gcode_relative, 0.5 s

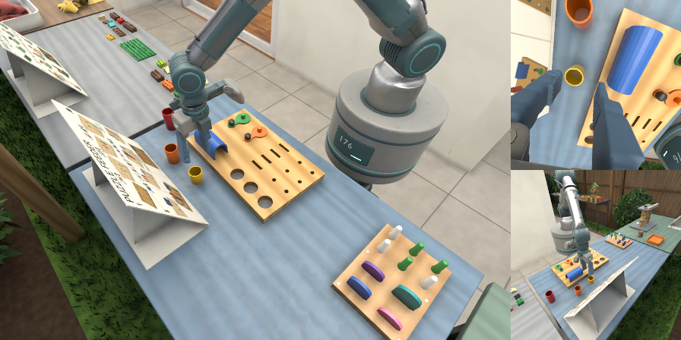R 583 -242 107, -2 1 -100, -100 1 2, 54. Base. Camera 853 294 729, -41 -47 -78, -76 65 1

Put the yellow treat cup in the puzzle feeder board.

G91 G1 X17.1 Y10.6 Z-31.4
